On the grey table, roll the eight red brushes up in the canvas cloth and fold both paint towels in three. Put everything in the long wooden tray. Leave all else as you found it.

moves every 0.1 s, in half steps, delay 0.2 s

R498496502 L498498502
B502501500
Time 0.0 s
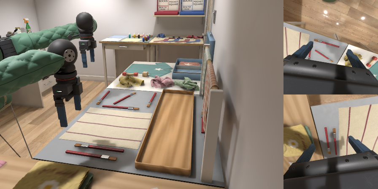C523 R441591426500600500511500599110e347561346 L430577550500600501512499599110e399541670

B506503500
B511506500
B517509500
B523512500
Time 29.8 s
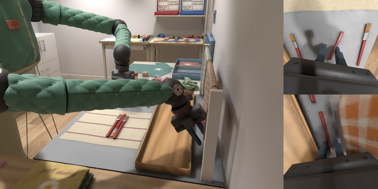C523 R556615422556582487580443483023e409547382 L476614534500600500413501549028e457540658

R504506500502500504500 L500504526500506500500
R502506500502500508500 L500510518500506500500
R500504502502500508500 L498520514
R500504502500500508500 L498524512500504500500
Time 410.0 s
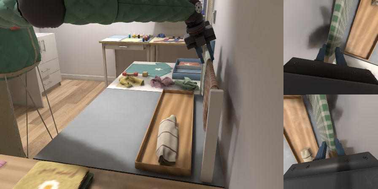C523 R568557482542590512590460480029e437499405 L579557530533590471410540520030e470507637

hold
hold
R498496502502500502500 L498494500500500502500
R502494500 L502492500
R506492500500500504500 L506490498502500502500
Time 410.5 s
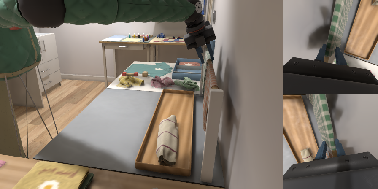C523 R568557482542590512590461480028e437499405 L579557530533590471410539520030e470507636

R508490500 L508490498502500502500
R508490500 L508492498500500502500
R506494498 L508494500
R504496500 L506496500
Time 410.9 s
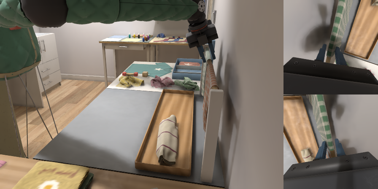C523 R570556481540591512591462480028e439499407 L581556529531591472410538520029e470506633

R504498500 L504498500
R506502498 L506502500
R510506498 L508506500
R510510498 L510510498
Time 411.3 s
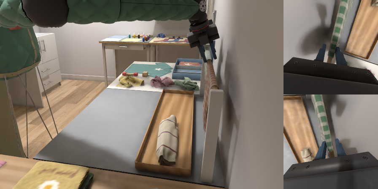C523 R571556481540591512591463480029e439499408 L581556529531591472409537521031e471506632

R510512496 L510512498
R510512496 L510512498
R510512496 L510512498
R510512496 L508512498
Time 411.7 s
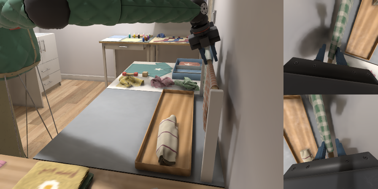C523 R572559481539591512591463480030e440501409 L583559529530591472409537521031e471508630

R508512496 L508510500
R508510498 L508510500
R508510498 L506510500
R506508498 L504508500
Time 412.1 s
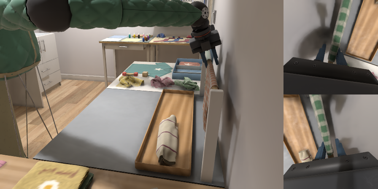C523 R573562481540591512591463480030e440503410 L584562529531591472409537520031e471510629

R504508498 L504508500
R504504498 L504504500
L502502500
R500498500
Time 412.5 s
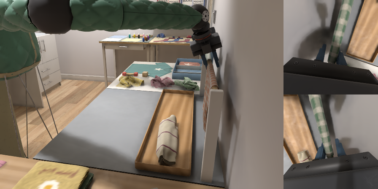C523 R574564480540591512591463480030e441504410 L585565528531591472409537520031e471511629

hold
hold
hold
hold
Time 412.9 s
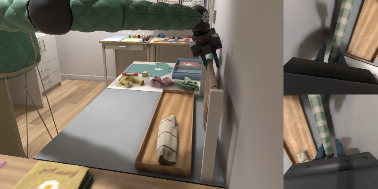C523 R574565480540591512590462480029e441504410 L585565528531591472410537520030e471511629

hold
R496498500 L494496502
R490500502 L488500504
R486502504 L484502506
R484502506 L482500506
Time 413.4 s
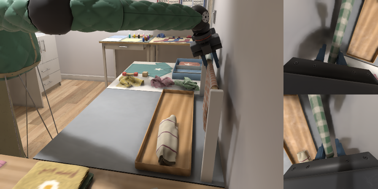C523 R574565480540591512590462480028e440504410 L584565529531591472410538520029e471511630

R486498504 L484496504
R488494502 L488494502
R490490502 L490492500
R490488502 L490490500
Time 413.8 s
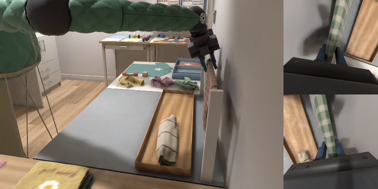C523 R572565481540591512590462480029e439504408 L582566529532591472410538520031e471511632

R490486502e512504520 L488486502e506512476
R492486502 L490486502e508506472
R498486502 L498486500
R504486502 L504486500
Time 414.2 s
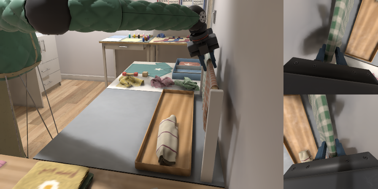C523 R571564481540591512591462480029e439502408 L582564529531591472410537520031e471510633

R502486500 L502486500
R498482500 L498484500
R494480502 L494482500
R492482502 L492482502
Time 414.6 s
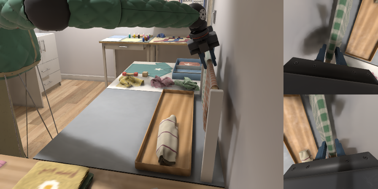C523 R571562481540591512591462480028e439501408 L582562529531591472410538520029e471509632

R494488502
hold
L498496502
R498498500500500500497 L498496502500500500497
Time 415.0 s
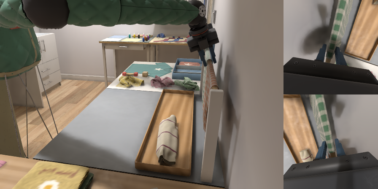C523 R571559481540591512590462480028e439500408 L581560529531591472410538520029e471508633

hold
hold
R496494502500500500497 L496496502500500500497
hold
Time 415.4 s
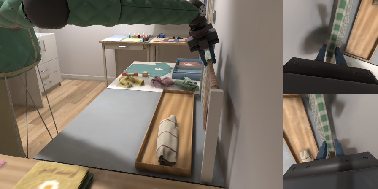C523 R571560481540591512590462480025e439500408 L581560529531591472410538520026e471508633

hold
hold
hold
hold
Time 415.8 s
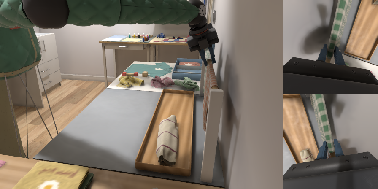C523 R571559481540591512591462480022e439500408 L581560529531591472410537520023e471508633

hold
hold
hold
hold
